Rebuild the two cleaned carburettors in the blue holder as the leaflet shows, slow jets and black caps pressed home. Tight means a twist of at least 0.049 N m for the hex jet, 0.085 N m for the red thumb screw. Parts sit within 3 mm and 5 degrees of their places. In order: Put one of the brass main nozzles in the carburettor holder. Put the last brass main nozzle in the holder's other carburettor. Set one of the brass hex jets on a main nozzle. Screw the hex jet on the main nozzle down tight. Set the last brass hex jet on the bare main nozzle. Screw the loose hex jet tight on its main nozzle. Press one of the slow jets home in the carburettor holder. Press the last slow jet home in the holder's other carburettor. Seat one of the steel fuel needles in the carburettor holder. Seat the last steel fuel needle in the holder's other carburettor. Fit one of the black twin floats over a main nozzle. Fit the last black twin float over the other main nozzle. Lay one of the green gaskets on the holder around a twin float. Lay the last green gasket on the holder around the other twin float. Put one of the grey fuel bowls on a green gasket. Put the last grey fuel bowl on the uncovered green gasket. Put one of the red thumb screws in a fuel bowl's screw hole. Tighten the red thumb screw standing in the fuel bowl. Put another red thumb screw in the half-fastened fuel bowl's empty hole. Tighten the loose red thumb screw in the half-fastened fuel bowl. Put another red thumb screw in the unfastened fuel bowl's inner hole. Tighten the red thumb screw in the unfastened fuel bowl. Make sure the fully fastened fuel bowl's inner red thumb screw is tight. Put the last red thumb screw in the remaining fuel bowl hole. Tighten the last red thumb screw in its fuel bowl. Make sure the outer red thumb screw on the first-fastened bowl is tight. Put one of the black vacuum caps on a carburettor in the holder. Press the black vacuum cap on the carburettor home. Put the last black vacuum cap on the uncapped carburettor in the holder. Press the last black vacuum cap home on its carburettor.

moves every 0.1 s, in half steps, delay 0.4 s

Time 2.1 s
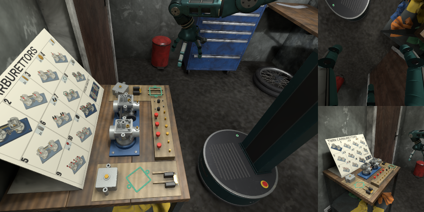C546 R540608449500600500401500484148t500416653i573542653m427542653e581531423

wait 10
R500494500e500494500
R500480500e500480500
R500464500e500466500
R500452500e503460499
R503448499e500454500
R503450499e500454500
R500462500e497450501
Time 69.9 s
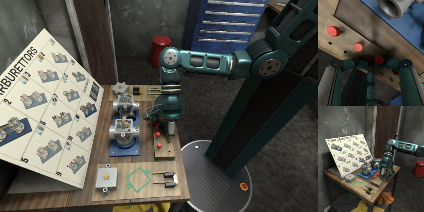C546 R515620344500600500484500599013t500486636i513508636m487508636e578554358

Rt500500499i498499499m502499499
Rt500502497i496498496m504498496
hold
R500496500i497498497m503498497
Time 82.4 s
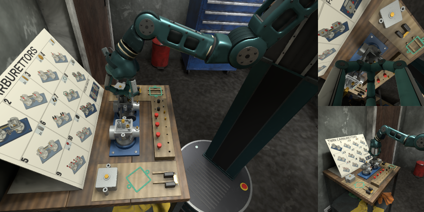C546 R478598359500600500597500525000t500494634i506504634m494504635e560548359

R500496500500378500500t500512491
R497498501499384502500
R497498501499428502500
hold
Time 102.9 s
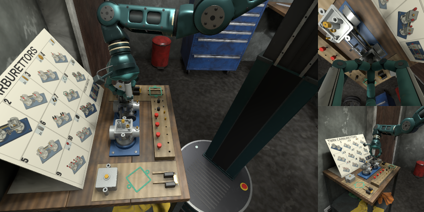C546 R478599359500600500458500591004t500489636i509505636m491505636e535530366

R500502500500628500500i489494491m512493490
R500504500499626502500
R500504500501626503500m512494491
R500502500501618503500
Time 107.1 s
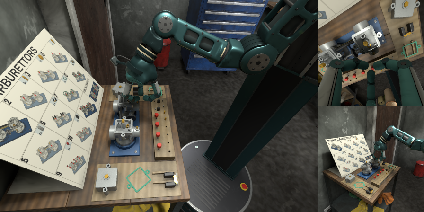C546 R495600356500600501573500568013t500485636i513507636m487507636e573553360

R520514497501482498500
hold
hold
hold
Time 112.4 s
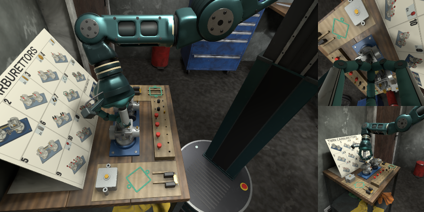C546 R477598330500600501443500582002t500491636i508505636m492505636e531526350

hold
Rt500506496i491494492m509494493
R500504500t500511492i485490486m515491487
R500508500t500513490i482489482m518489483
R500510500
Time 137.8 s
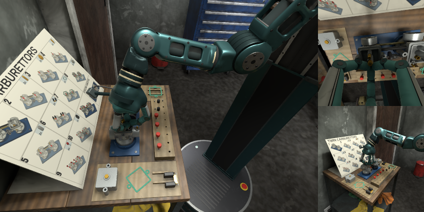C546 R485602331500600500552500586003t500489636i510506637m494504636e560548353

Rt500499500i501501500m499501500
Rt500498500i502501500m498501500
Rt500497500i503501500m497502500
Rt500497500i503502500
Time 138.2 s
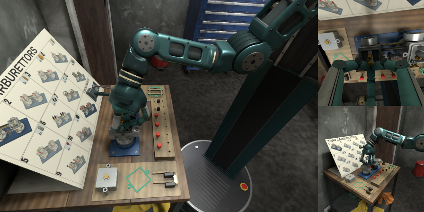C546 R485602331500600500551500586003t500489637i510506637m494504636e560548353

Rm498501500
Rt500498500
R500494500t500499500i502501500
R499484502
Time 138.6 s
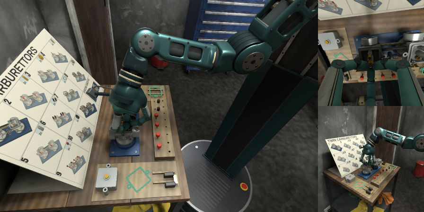C546 R485602331500600500551500586008t500486636i512507636m491505636e560548353

R499478502500492500500t500501500i499500500m497502500
R500478500500478500500
R500480500500462500500
R500482500500448500500
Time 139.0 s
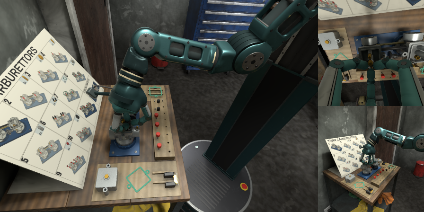C546 R485601331500600500551500586012t500485636i514508636m490506636e560548353

R500488500500432500500
R500498500501418498500
R500502500501418498500
R501502498500430500500
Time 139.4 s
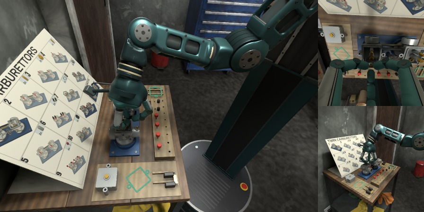C546 R485596331500600500530500596012t500485636i513507636m487507636e556546353

R501502498500446500500
R500502500500462500500
R500500500500476500500
hold
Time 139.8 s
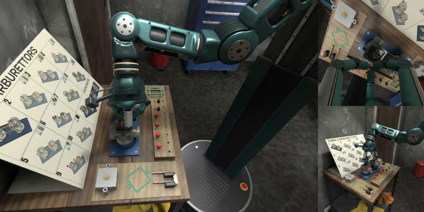C546 R485596331500600500476500597012t500485636i513507636m487507636e547541353

hold
hold
hold
hold
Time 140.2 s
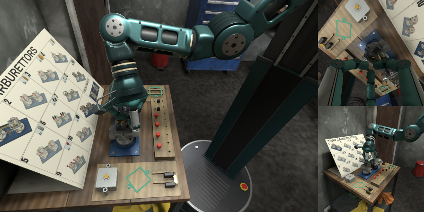C546 R485596331500600500457500590012t500485636i513507636m487507636e544538352

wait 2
R495500496t500494500i505503500m495503500
R490500492t500489500i510506500m490506500
R487500488t500488501i510506500m490506500
R486500488t500493500
R486500486
R486502486
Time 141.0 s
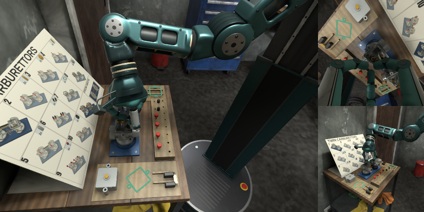C546 R485596330500600500458500591018t500482637i515509636m485509636e543537352

R489508489
R492518493
R495526496
R496528499
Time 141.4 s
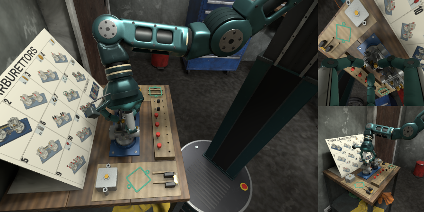C546 R482597328500600500458500591037t500473637i523513636m477513636e540535350

R500522500
R500514500
R500506500
hold
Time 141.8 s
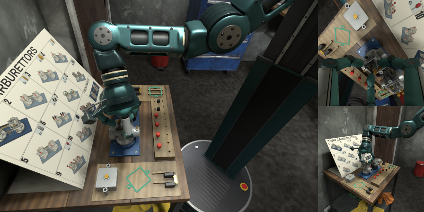C546 R480601326500600500458500591038t500473637i523514636m476514636e538533350

R501502498
R501502496
hold
R503502497m499501501
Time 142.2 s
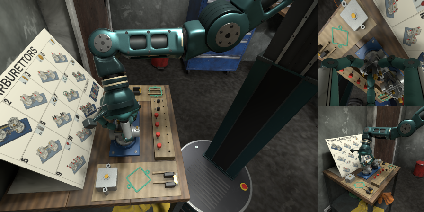C546 R480603326500600500458500591037t500473637i523514636m477513636e537532350

hold
R503500499m499501502
R501498498
R500494500
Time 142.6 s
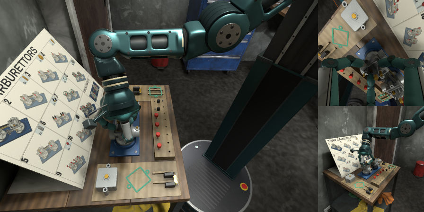C546 R481603326500600500458500591037t500473637i523514636m477513636e538533349

R501490503m499501501
R502488505
R506488507m500500499
R507488509
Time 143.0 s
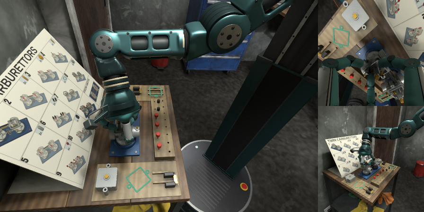C546 R481603325500600500458500591038t500473637i523514636m476514637e538533349

hold
hold
hold
hold
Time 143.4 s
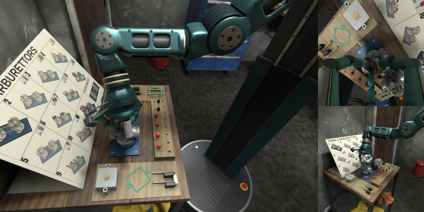C546 R482600326500600500458500591038t500473637i523514636m476514637e540535350

hold
hold
hold
R500484500t500506500i495497500m505497500
R501470503t500511500i490494500m510494500
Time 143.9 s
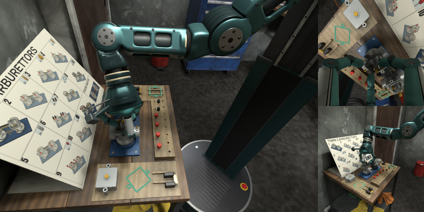C546 R482600327500600500458500591038t500473637i523514636m476514636e540535350

R511470515500504500500t500503500i497498500m503498500
R522484532500510500500t500501499i497498498m503498498
R534496550500516500500t500499500i498499500m502499500
R542506566500520500500t500503500i496498500m504498500
R551524583500524500500t500504501
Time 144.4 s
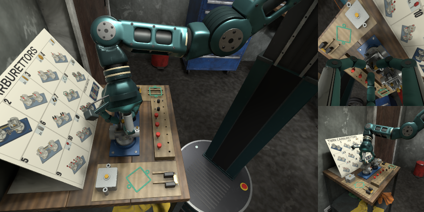C546 R483596328500600500459500591023t500481637i517510637m483510637e541536351

R558540592501528498500t500505500m503498500
R562550598501530498500t500501499i498499499m502499499
R562550598500530500500t500501499i499500500m501499500
R562550598500530500500t500501499i498499499m502499499
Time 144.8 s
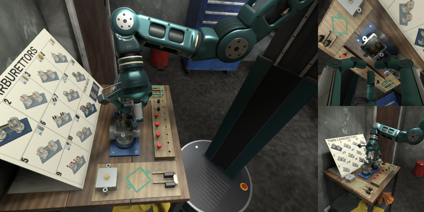C546 R491597341499600500471500596018t500482637i514508636m485509636e552544357

R561548595502528501500t500501501i500500501m500500501
R553542584503524499500t500501500i498499499m502499499
R542534566503520499500t500500501i501500501m499500501
R529526546500514500500
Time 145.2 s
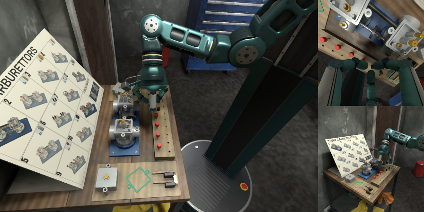C546 R502606358500600499490501599014t500484636i513508636m487508636e563549362

R520518532500510500500
R511508515
R504502506
R500500500
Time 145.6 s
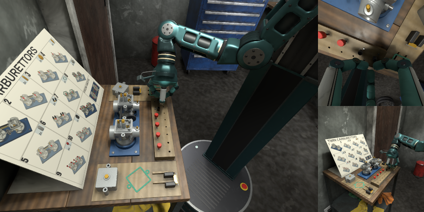C546 R512614375500600499507501600013t500484637i513507636m487507636e574553366

hold
hold
hold
hold
R500512500
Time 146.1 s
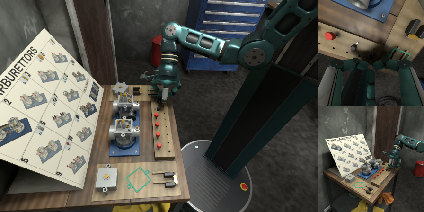C546 R514615377500600500509500600014t500484637i513508637m487508637e575553367

R500526500
R500532500
R500526500
R500514500
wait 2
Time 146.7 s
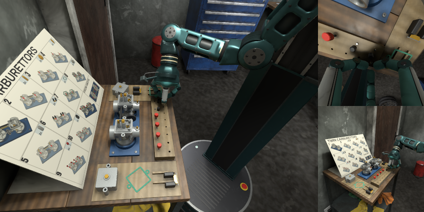C546 R514619377500600500509500600014t500484637i513508637m487508637e575553367

hold
hold
Rt500505500i496498500m504498500
hold
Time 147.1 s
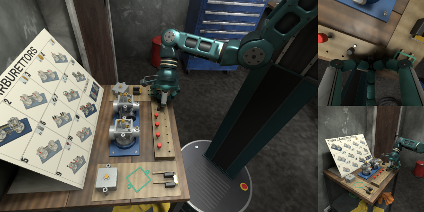C546 R514620377499600500509500600013t500485636i513507636m487508636e574553367

Rm504498500
Rt500504501i496498501m504498501
Rt500499501i501500501m504498501
hold
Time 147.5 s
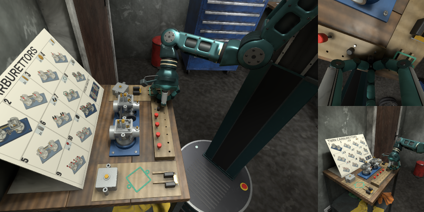C546 R514621377500600500509500600007t500489636i511506636m489506636e574553367

Rt500501500i499500500m500500499
Rt500503499i496498498m501499499
R500504500m501499499
R500498500m502499498
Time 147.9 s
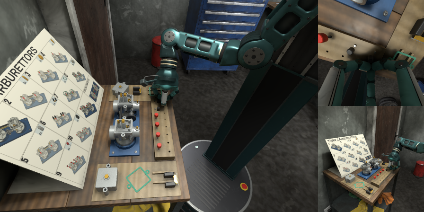C546 R514620377499600500509500600003t500489636i510506636m493504636e574553367

R502492501
R502486501m501499499
R500488500t500502499i498498499
R500492500
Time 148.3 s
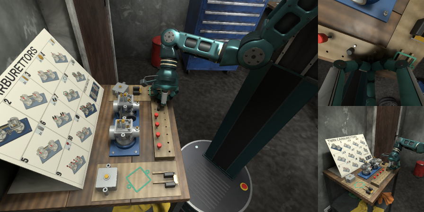C546 R514620377500600500509500600002t500490636i509505636m494504635e574553367

R501498498
hold
hold
hold
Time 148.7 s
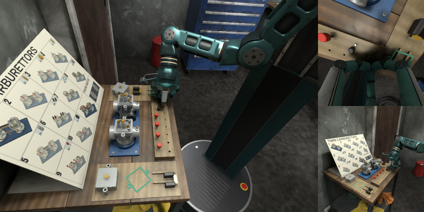C546 R514618377500600500509500600002t500490636i509505636m494504635e575553367

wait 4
Rt500501499
R500498500i498499499m500500501
R500490500
R498478499i499499499
R484468491500504500500
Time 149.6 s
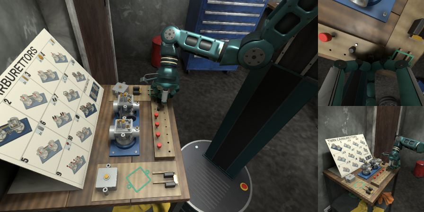C546 R514618377500600500509500600002t500490636i509505637m494504635e575553367

R469460481500510500500
R450452469500518500500m500500499
R438448462500522500500
R422446454500526500500t500501500
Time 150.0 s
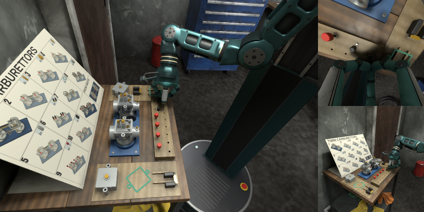C546 R513615377500600500509500600002t500490636i509505637m493504636e574553367

R413448448499530502500
R421456451499528502500
R438466462499524502500
R457476474500516500500
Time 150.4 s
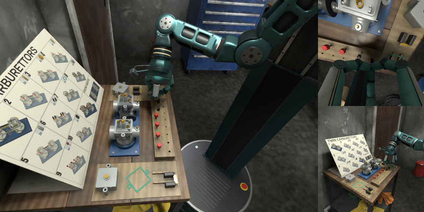C546 R503606371500600500522500598003t500490636i509505637m493504636e567551366

R471482482500510500500
R485490490499506502500
hold
R500500500
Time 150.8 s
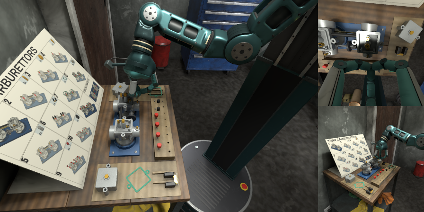C546 R488597362500600500539500592003t500490637i509505637m493504636e559547364

Rt500501499
hold
hold
hold
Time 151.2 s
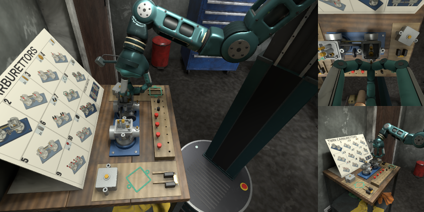C546 R485596360499600500543501590003t500490637i509505637m493504636e557547364

R491514501500488500500
R483528500500478500500
R485532500500482500500
R494526500
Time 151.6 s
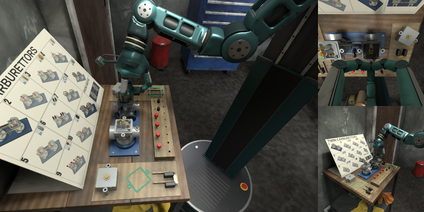C546 R485596360499600500543501590003t500490637i509505637m493504636e557547364

R498516499
hold
hold
hold
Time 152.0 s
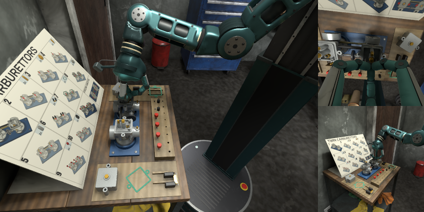C546 R482601360499600500533500594003t500490637i509505637m493504636e554544365

hold
R500500500500514500500
R501500498500524500500
R503500499500520500500
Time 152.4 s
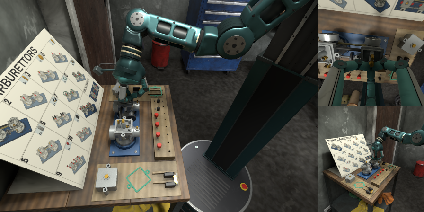C546 R482602360499600500533501594003t500490637i509505637m493504636e554544365

hold
R502500501
hold
hold
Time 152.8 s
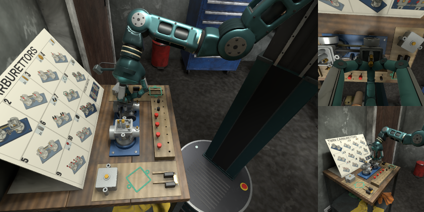C546 R482602360499600500542501591003t500490637i510505637m493504636e556546364

R498500499500510500500
R499500497500516500500
R501500498500512500500
hold
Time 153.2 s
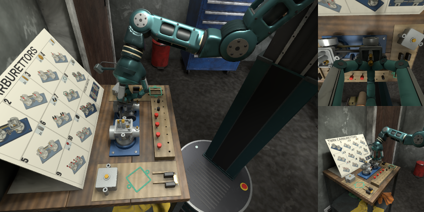C546 R483602360499600500544501590003t500490637i509505636m493504636e556546364

R500500500
hold
hold
Ri500499500
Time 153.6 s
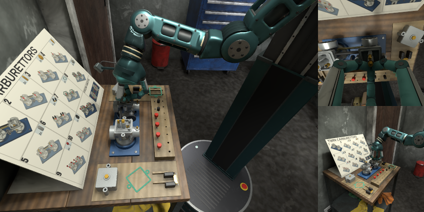C546 R482602359499600500550501586003t500490636i509505636m493504636e557546363

Rt500501500
Rt500499500i501500500m499501500
Rt500498500i502501500m498501500
Rt500497500m497502500
Rt500497500i503502500
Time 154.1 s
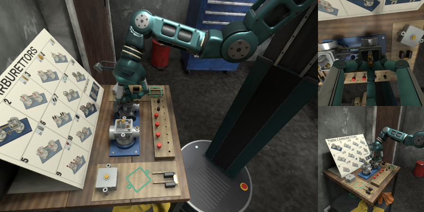C546 R482602360499600500551501586003t500490637i510506637m493504636e557546363

Rt500497500i503502500m498501500
hold
R500494500
R500484500
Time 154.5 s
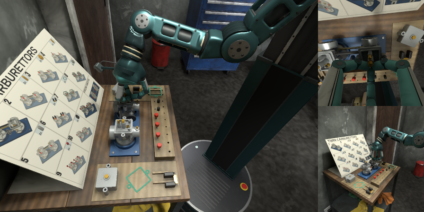C546 R482602360499600500551501586008t500487637i511506636m491505636e557546363

R500478500500494500500t500501500i499499500m499501500
R500478500500480500500
R502480501500462500500m498501501
R500482500501446498500
